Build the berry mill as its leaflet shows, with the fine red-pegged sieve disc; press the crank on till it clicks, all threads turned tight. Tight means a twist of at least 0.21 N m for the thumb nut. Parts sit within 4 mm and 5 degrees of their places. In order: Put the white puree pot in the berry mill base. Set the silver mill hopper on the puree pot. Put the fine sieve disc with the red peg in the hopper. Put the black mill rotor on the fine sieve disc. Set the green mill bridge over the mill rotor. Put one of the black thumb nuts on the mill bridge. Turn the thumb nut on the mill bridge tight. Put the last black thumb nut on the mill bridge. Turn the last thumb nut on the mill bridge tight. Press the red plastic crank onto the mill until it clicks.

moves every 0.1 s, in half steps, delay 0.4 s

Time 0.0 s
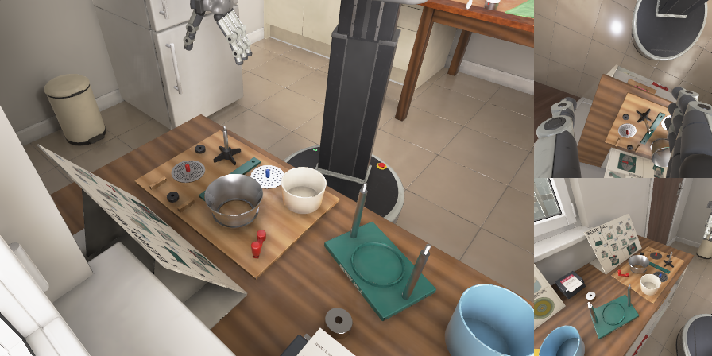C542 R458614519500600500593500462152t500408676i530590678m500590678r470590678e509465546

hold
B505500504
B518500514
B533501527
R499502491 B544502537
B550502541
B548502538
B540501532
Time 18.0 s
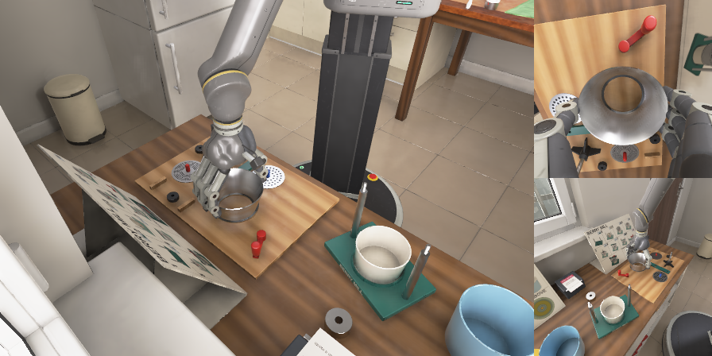C542 R477650411500600499421499438131t500420676i530568678m500574677r470568678e524501447

R570430466
R574436465
R575442463503502499500
R578446462
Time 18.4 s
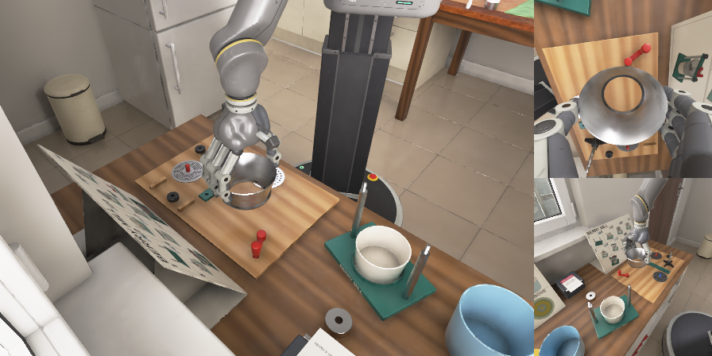C542 R488634406500600499421499439131t500420676i530568678m500574677r470568678e536489449

R580450461
R583452460
R584454458
R584460458
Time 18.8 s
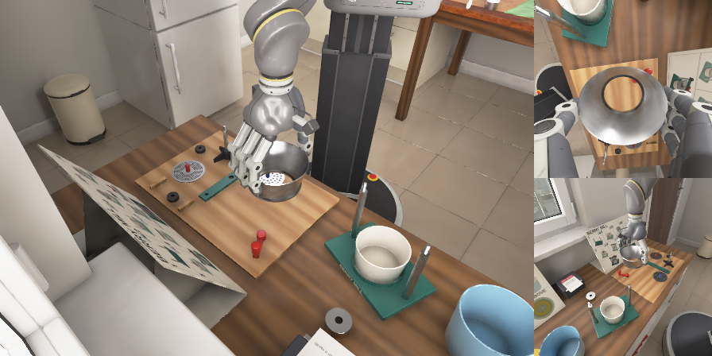C542 R505621398500600500421500439131t500420676i530568678m500574677r470568678e550481451

R586464457e558494506
R588468458
R588474458500500500500
R588480458
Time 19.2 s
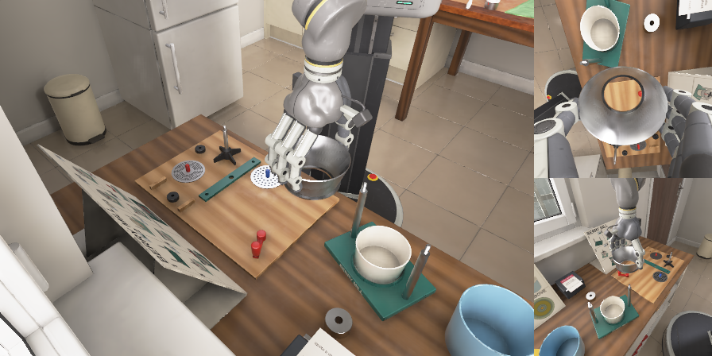C542 R524611389500600500420500439131t500420676i530568678m500574677r470568678e562477453

R580490461
R572500466
R554514474
R535524482
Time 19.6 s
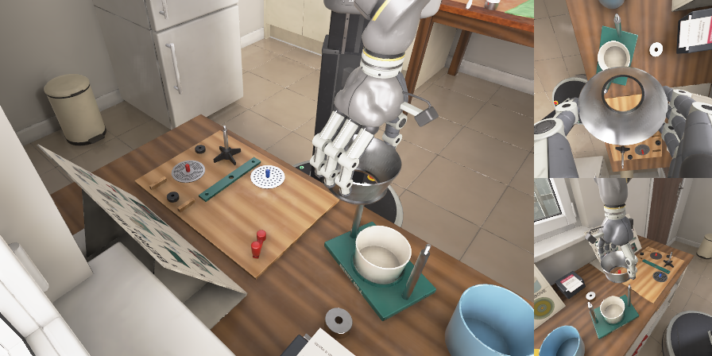C542 R543605380500600500420500440131t500420676i530568678m500574677r470568678e574477453

R520524489
R508518497
R502508501
hold
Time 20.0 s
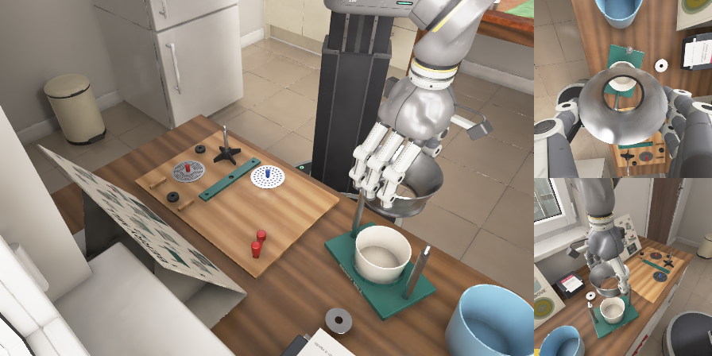C542 R556608373500600500420500439131t500420676i530568678m500574677r470568678e580482451

Ri500493501m500486502r500493501
hold
R498500499
R498512499
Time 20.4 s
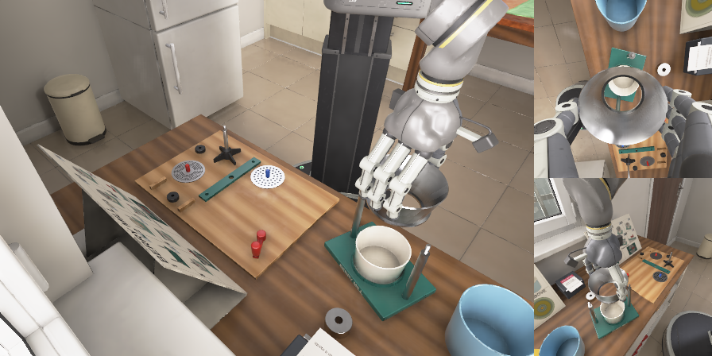C542 R557611373500600500420500439131t500420676i530568678m500574677r470568678e580483449

R498526499
R498542499
R498554499
R500568500
R500574500
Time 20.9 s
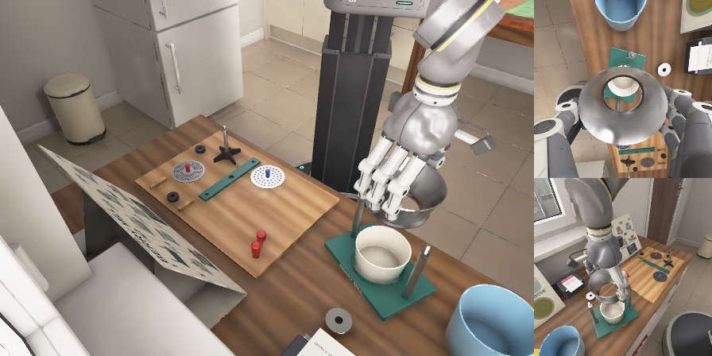C542 R557614373500600500420500439131t500420676i530568678m500574677r470568678e580485448

R498572499
R500562500
R500548500
R499536502
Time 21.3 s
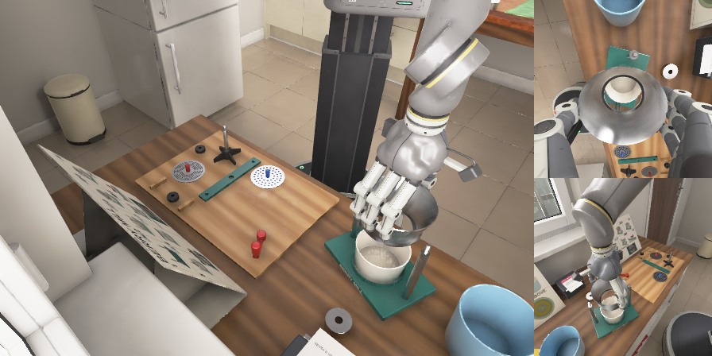C542 R557629373500600500420500439131t500420676i530568678m500574677r470568678e579494443

R499522502
R500510500
R500502500
hold
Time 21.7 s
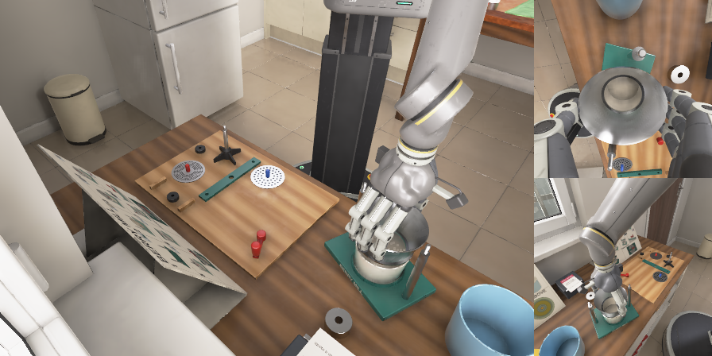C542 R557641373500600500420500439131t500420676i530568678m500574677r470568678e578501439

hold
Rt500513503i500494501m500489502r500495501
Rt500504501i500498500m500496501r500498500
R500496500t500499500i500501500m500501500r500501500
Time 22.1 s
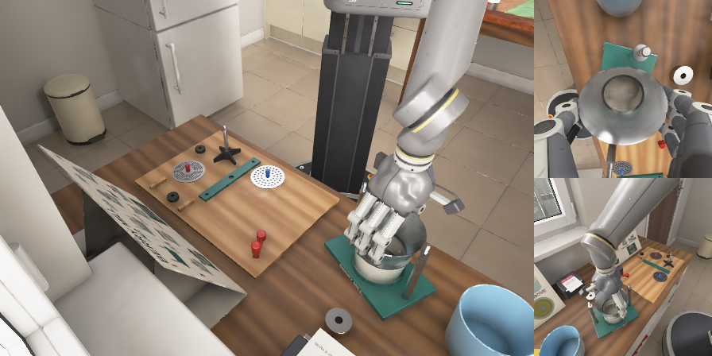C542 R557642373500600500420500439131t500420676i530568678m500574677r470568678e578502438

R500494500t500498500i500502500m500502500r500502500
R500488500t500497500i500504500m500503500r500503500
R499480502t500497500i500504500m500504500r500504500
R499468502t500495501i500512500m500511500r500516499
R502462501t500490500i500519500m500514500r500518500
R502468501t500492500i500517500m500510501r500512501
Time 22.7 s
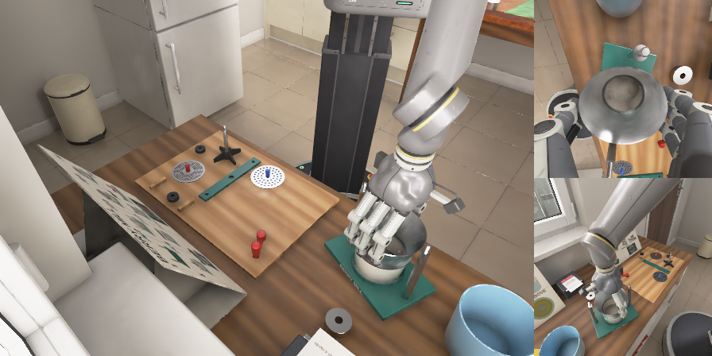C542 R557641372500600500420500439137t500417675i530570678m500577677r470571678e578502439

R500478500t500496500i500509500m500503501r500507500
R498490499i500501500r500502500
hold
hold
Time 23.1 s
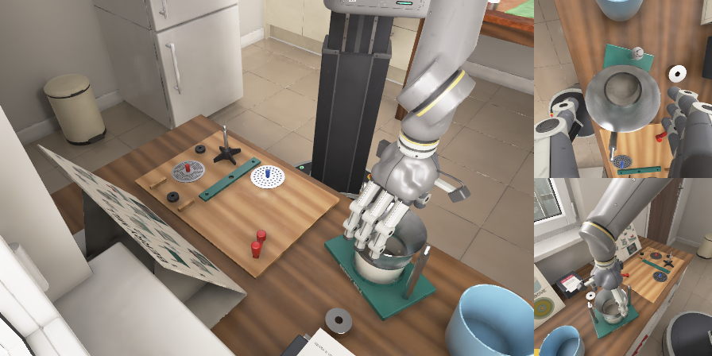C542 R557634373500600500420500439152t500407675i530590678m500592677r470589678e578497441

hold
Ri500502499r500502499
Ri500511495r500511495
Ri500521489r500521489
Ri500523487r500521488
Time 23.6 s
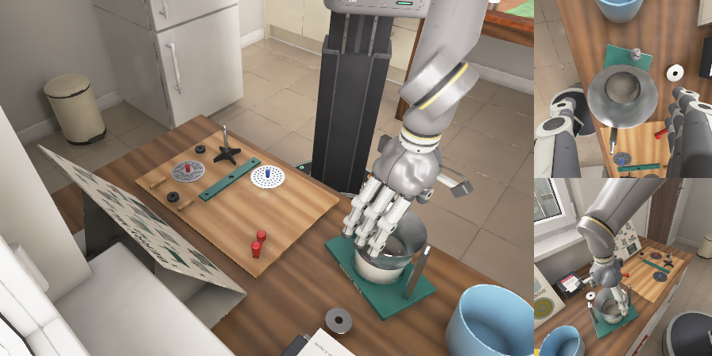C542 R557633373500600500420500439152t500407676i530591678m500591678r470591678e578496441

Ri500523485r500516490
Ri500515489r500515488
Ri500509492r500512490
hold
Ri500504496
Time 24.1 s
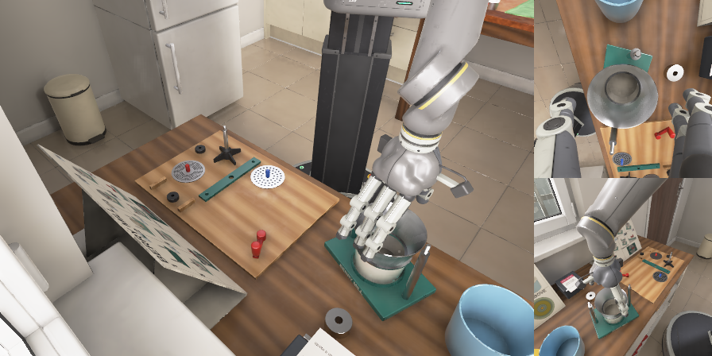C542 R557633373500600500420500439152t500407676i530612667m500591678r470611668e578496441

R499492502t500509500i500504496m500491500
R497478503t500512500m500488500
R487466510t500511500m500489500
R473458519t500509499m500490499
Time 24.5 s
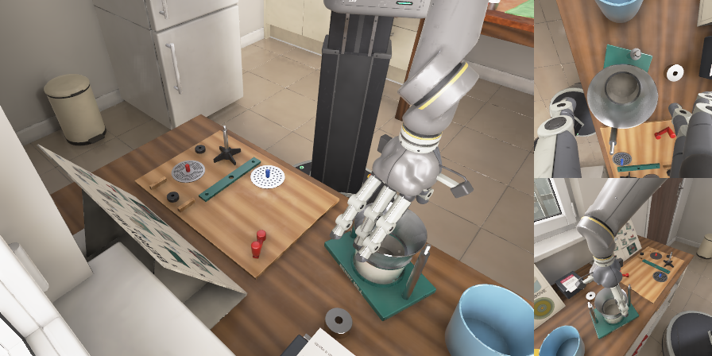C542 R557633373500600500420500439152t500407676i530620661m500591678r470623657e578496441

R453460531t500508500m500489500
R432470546t500507500m500489500e473462519
R420482554t500507500m500488500
R419492556t500507500m500489500
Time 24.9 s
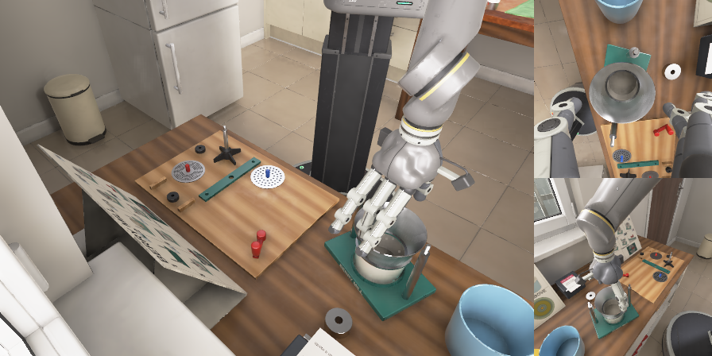C542 R554626375500600500421500439134t500420676i530619662m500577678r470624657e577490444

R417500555t500507500m500489500
R417506557t500507500m500489500
R417510555t500508500m500488500
R419514556t500509500m500488500
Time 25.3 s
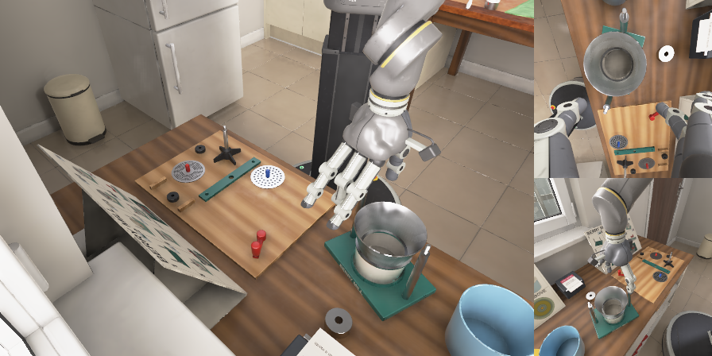C542 R539621384500600499421500439114t500427676i530619662m500564678r470624657e569482448

R419516556t500509499m500488500
R417518555t500509499m500488500
R417520555t500509500m500488500
R419522556t500510500m500488500
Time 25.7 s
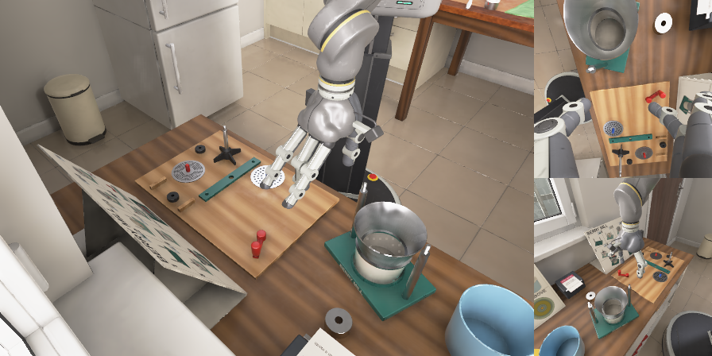C542 R521623397500600500421500439093t500435677i530619662m500551678r470624657e557480451

R420524554t500511500m500487500
R420524554t500512500m500488500
R420526554t500512500m500494500
R422528555t500512500m500496500
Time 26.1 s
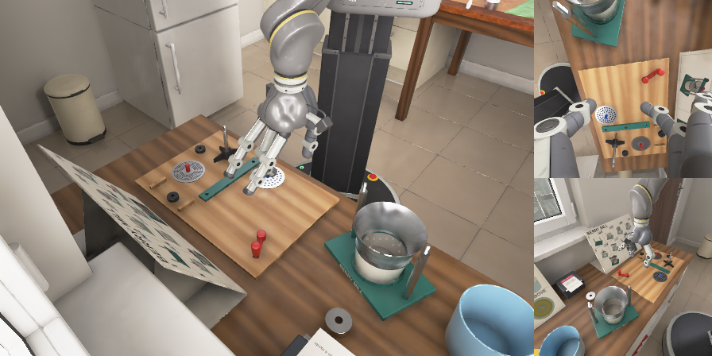C542 R503627409500600500421500439069t500445676i530619662m500537678r470624657e544480452

R422528555t500512500
R420530554t500512500
R423532553
R423532553t500503499i500504496m500494498r500499501
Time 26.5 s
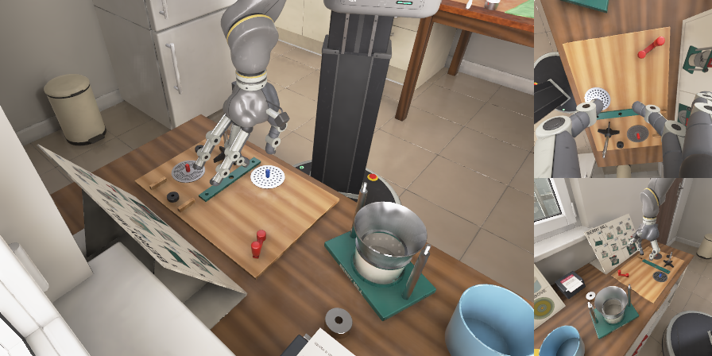C542 R483634423500600500421500439043t500459676i530619662m500525678r470624657e529484455

R423534553t500503500i500505495m500500499r500501500
R423536553t500503499m500497499r500500501
R426538550t500507498i500503497m500492497r500495504
R434536547t500501500i500506495m500501501r500499501
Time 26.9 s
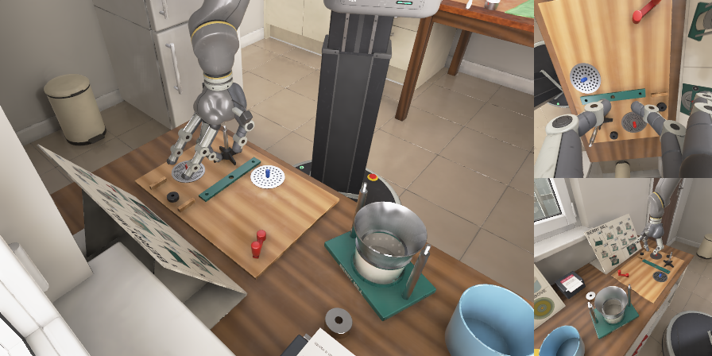C542 R467640433500600500421500439031t500470676i530619662m500524678r470624657e514490459

R445534540t500504499i500505496m500496499r500498501e459538516
R455532531t500500501i500504497m500506502r500503497
R470526520i500503497
R482518512
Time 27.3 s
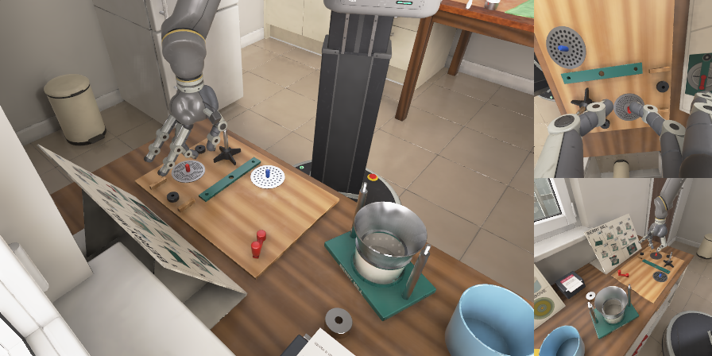C542 R449650446501600500421501439020t500474675i530618663m500517676r470622660e501499465

R491512505i500504497
Ri500505496
Ri500503497
hold
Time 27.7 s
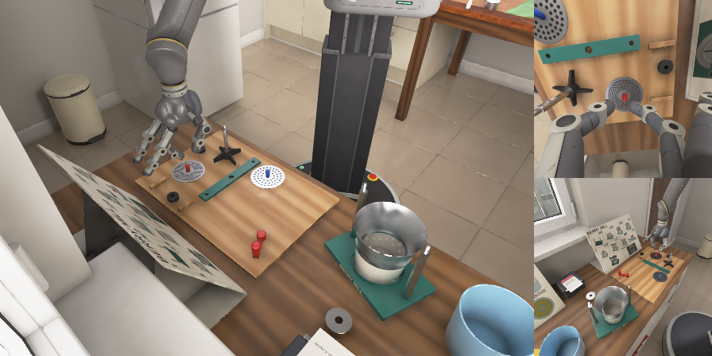C542 R441656451501600500421500439025t500474676i530621660m500522678r470624657e495505467

hold
R500510500i500503497
R500522500500498500500
R500532500
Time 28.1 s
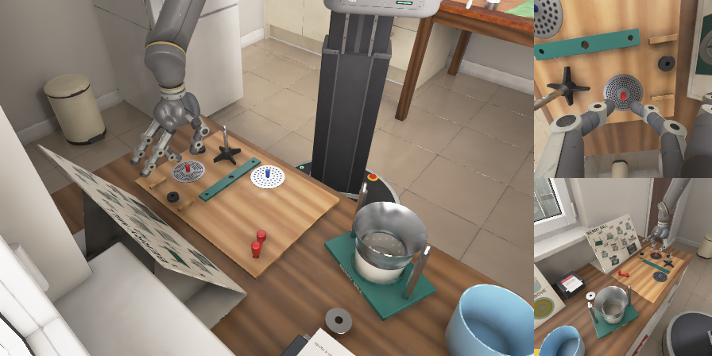C542 R441656451500600500421500439026t500474676i530624658m500523678r470624657e495506467

R498534499
R498530499499500502500
R500524500
R502516501
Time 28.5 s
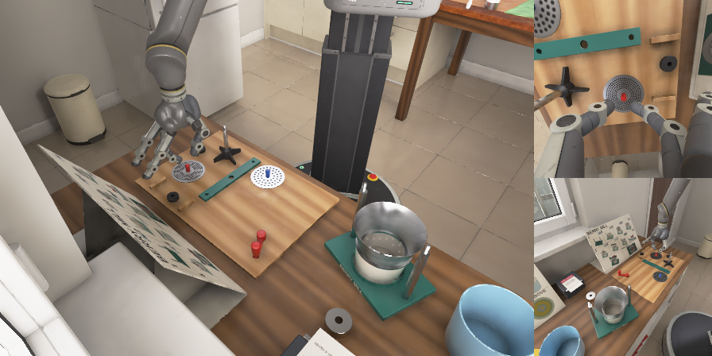C542 R441661451500600500421500439026t500474676i530622659m500523678r470624657e493509467

R500510500
hold
hold
R500500500
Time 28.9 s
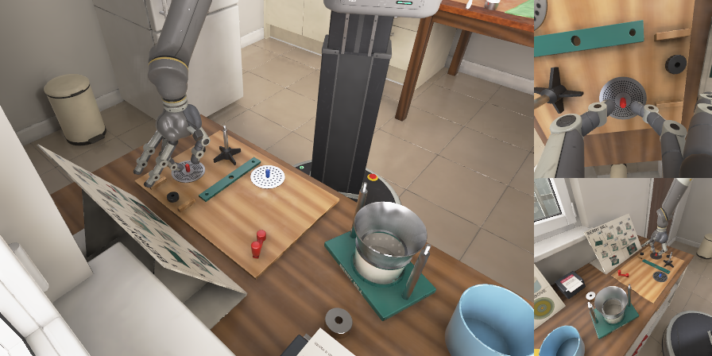C542 R441666451500600500421500439026t500474676i530622659m500523678r470624657e492513467

hold
Rt500504500i500502498m500496500
hold
Rt500505500m500495500
Rt500505500i500503497m500495500
Rt500504500m500495500
Rt500504500m500495500
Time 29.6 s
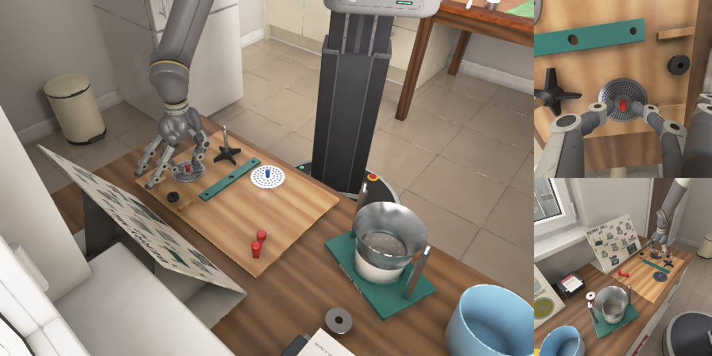C542 R441667451499600500421499439021t500476676i530622660m500521678r470624657e491514467

Rt500504500m500495500
Rt500504500m500495500
Rt500502499m500496498r500500501
Rt500505497i500501499m500490495r500497503
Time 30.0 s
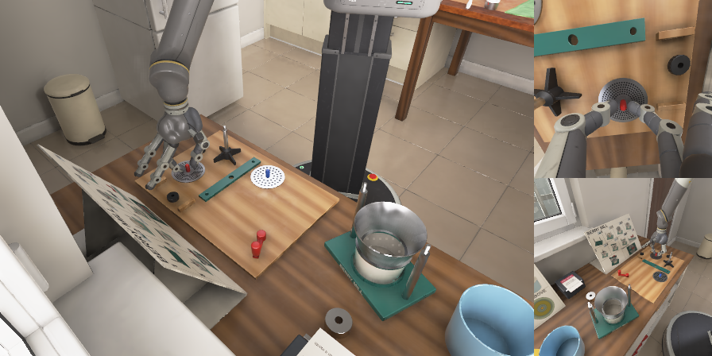C542 R441667451499600500421499439012t500480676i530621660m500516678r470624657e491514467

Rt500510495i500497502m500484492r500493506
Rt500511496i500493505m500483493r500493506
R500496500i500493505m500484493r500492506
R500488500i500496503r500492506
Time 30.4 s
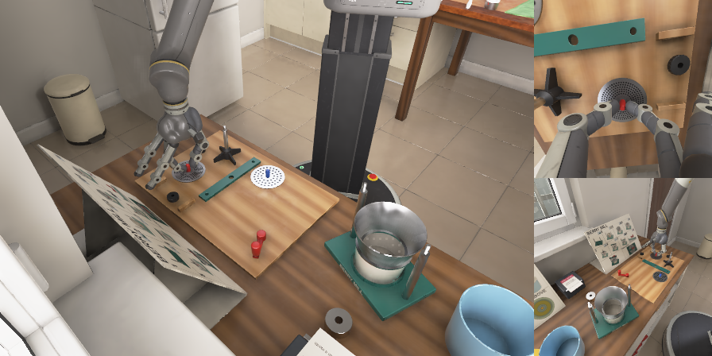C542 R441667451500600500421499439008t500482676i530620661m500513678r470624657e491514467

R503476497i500499500r500492506
R515464491i500501499r500492505
R527456481500502500500i500501499r500492505
R544454470r500492505
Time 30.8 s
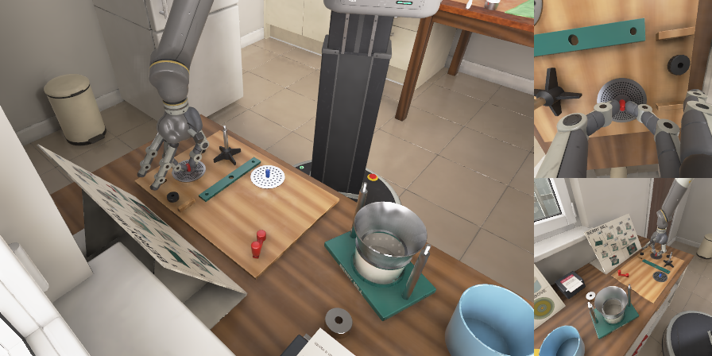C542 R441665451500600500421499439006t500483675i530607671m500513677r470614666e492513467

R559452461501502498500r500492505
R571450453501504498500r500492504
R577450449
R579454448502504501500
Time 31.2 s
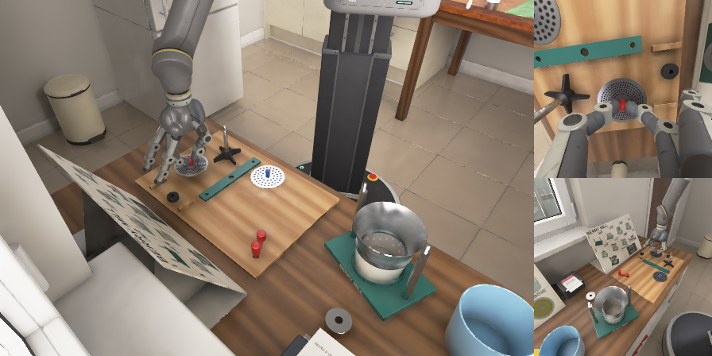C542 R448656446499600499420499440006t500483675i530603673m500513677r470604672e497504465

R580456446t500510496r500496501
R581456444501504498500
R581458444501504498500
R583460445501504498500
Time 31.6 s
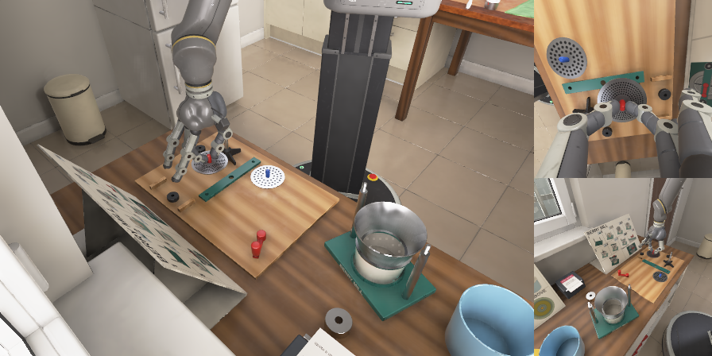C542 R463646436499600500419499442006t500483675i530603673m500513677r470598675e512493459

R585460444501504498500
R583462445500504500500
R583464445
R583464445501502498500
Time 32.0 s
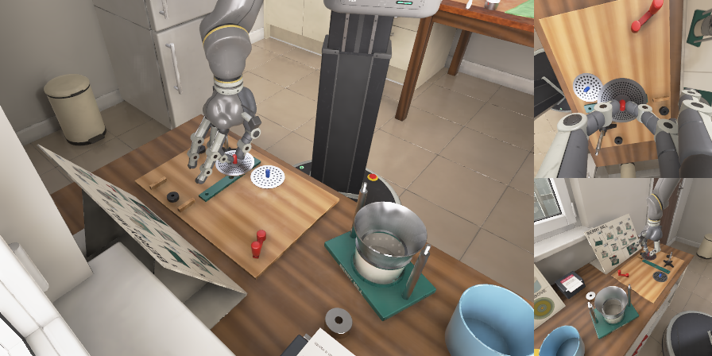C542 R484636422500600500417500445006t500483675i530603673m500513677r470594676e528486454

R583466443501504498500e575490489
R583468443500504500500e577492492
R586468442500504500500
R583468443
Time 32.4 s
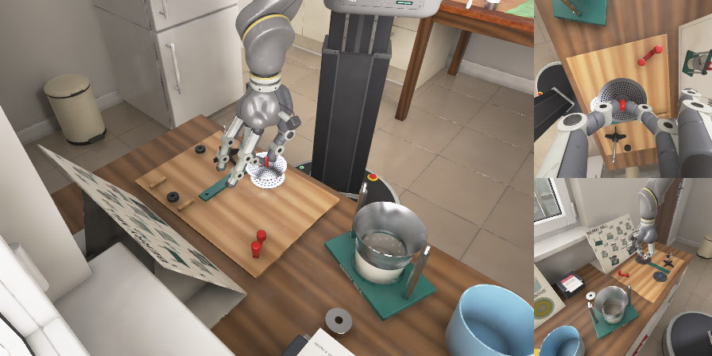C542 R500628411500600500416500446006t500483675i530603673m500513677r470594676e544480452

R583470443500502500500
R586474442500504500500
R588476443500504500500
R588480443500504500500
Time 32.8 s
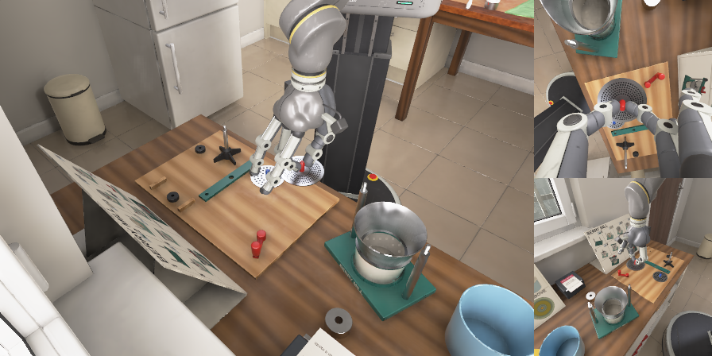C542 R521620397500600500414500449006t500483675i530603673m500513677r470594676e560479451

R586484442
R578490445501502498500
R569498452501504498500
R554510463
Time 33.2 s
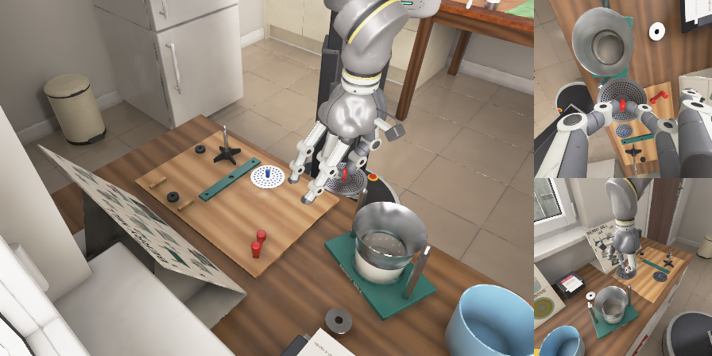C542 R541615384499600500412499452006t500483675i530603673m500513677r470594676e573480451

R538518474
R521520485
R509518493498502499500
hold
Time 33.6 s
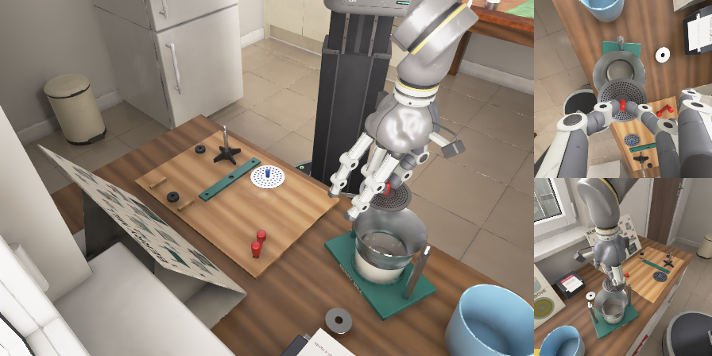C542 R554616375500600501411500454006t500483675i530603673m500513677r470594676e581486448

hold
hold
R500500500
R500502500
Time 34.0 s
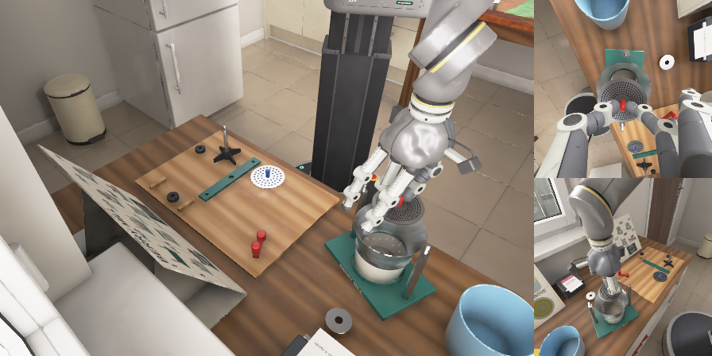C542 R557619373500600500411500455006t500483675i530603673m500513677r470594676e582489446

R500512500
R498526499
R496542499
R496554499
R496566500
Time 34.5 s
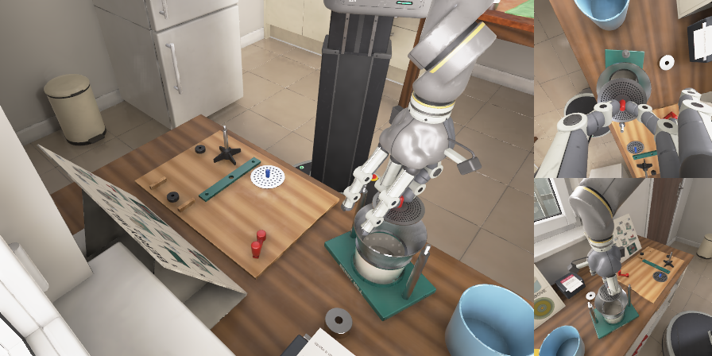C542 R557620373500600500411500455006t500483675i530603673m500513677r470594676e582489446

R498574499
R500570500
R500560500
R500548500
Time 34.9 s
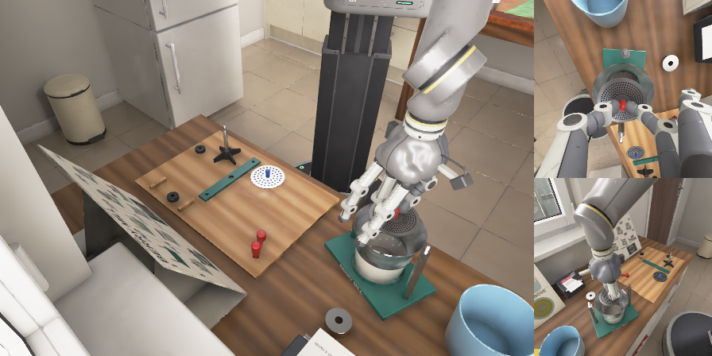C542 R557630373500600500411500454006t500483675i530603673m500513677r470594676e581497441

R500536500
R499522502
R500510500
R500504500
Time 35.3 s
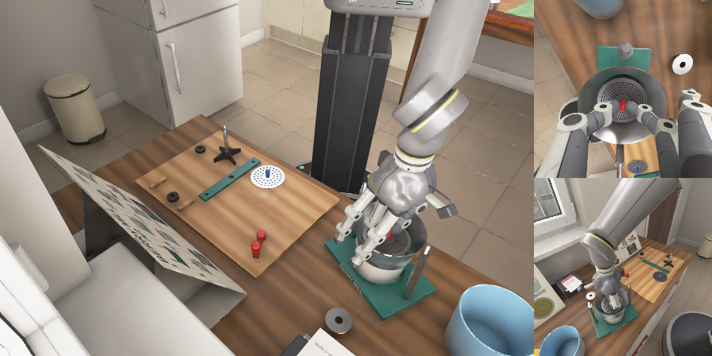C542 R556646372500600500411500455006t500483675i530603673m500513677r470594676e580506437

hold
hold
Rt500508497i500503498m500488495
R499498502t500503499i500501499m500496499
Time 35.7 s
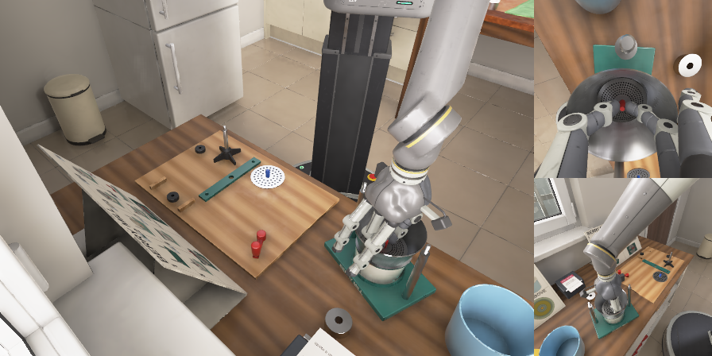C542 R556650372500600500411500455006t500483675i530603673m500513677r470594676e579509436

Rt500499500i500501500m500501500
R500498500t500498500m500502500
Rt500498500
hold
R500496500t500499500i500502499m500502500r500504498
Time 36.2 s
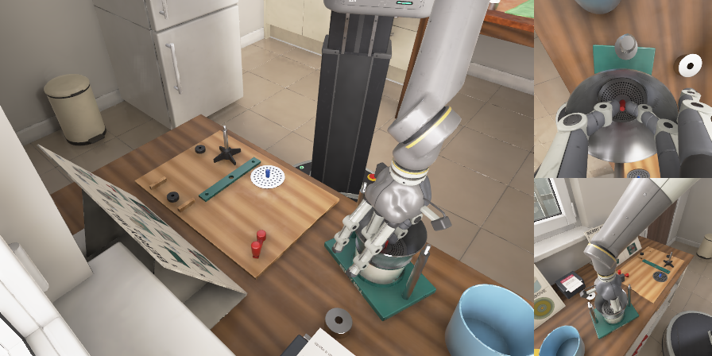C542 R556650373500600500411500455008t500483675i530601674m500514678r470594676e579508436

R500484500
R499470502t500501500i500505497r500508496
R499450502t500501500i500510493r500517491
R500434500t500499500i500512491m500501500r500516491
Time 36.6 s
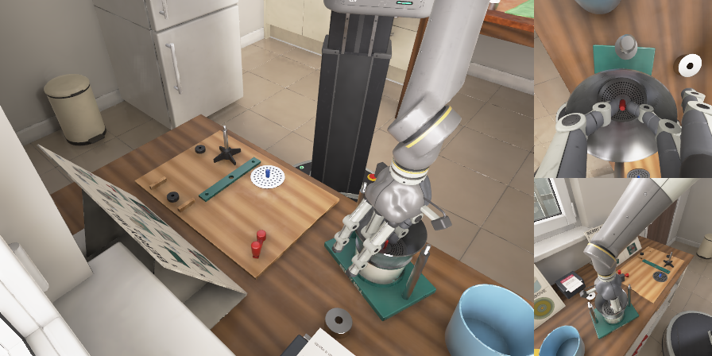C542 R556649372500600500411500455012t500480676i530604673m500516678r470595676e579508436

R496418505500502500500t500499500i500508494r500518488
R487408516502506501500i500512490r500512491e512438535
R466416536502510501500r500509493
R450438555499512502500r500506495
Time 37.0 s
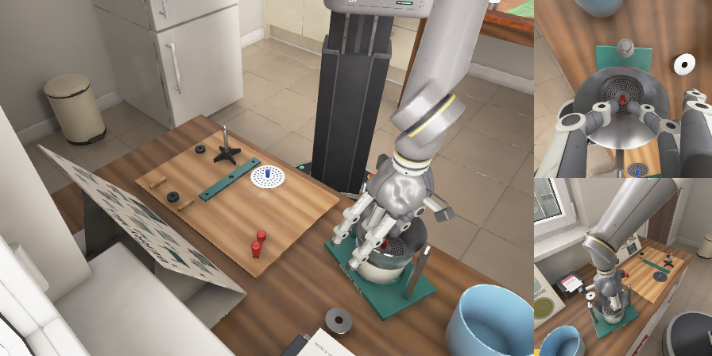C542 R556641373500600500411500455013t500481676i530610669m500517678r470607670e580501439

R434458566499512502500i500509492
R430472571502512501500i500505496
R429484575502512501500i500505496
R429492575502512501500
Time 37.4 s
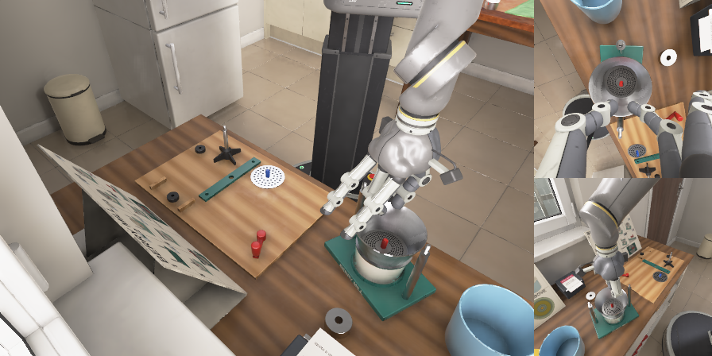C542 R550621380499600499408499461015t500480676i530619662m500518678r470622659e580486448

R428498577502512501500
R429502575502512501500
R429504575501512503500i500502498
R431506576501512503500
